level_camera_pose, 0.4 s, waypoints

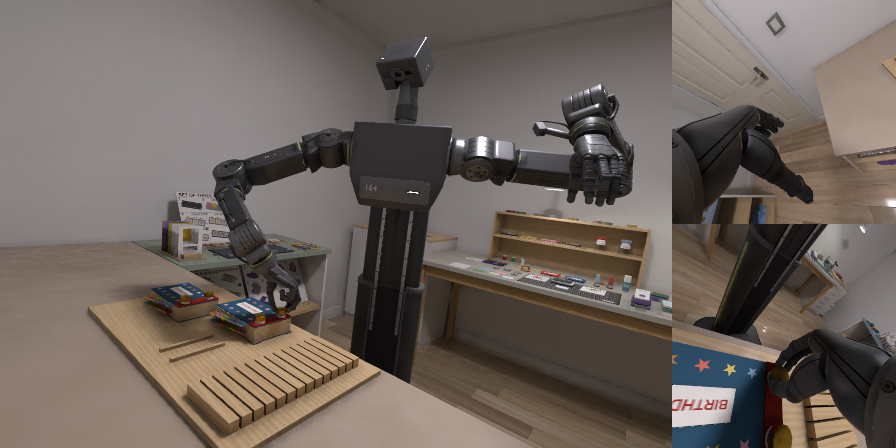R -105 323 843, -1 100 0, 94 1 35, 18, tips 14 25 104, 20 55 105, 5 57 104, -8 34 52, -17 33 47. L 428 -19 609, 0 100 0, 29 0 96, 81, tips 13 10 103, 18 -89 104, 3 -90 105, -11 -90 102, -24 -88 86. Base. Camera 400, 1 12 99, 99 -10 0
R474581461499600500594501535018t500500500i500500500m500500500r500500500l500500500 L607495402500600500529500596081t500500500i500500500m500500500r500500500l500500500 B500500500

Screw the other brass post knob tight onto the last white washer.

R474581461499600500583501445003t499512497i500495499m500494499r500500497l500500497
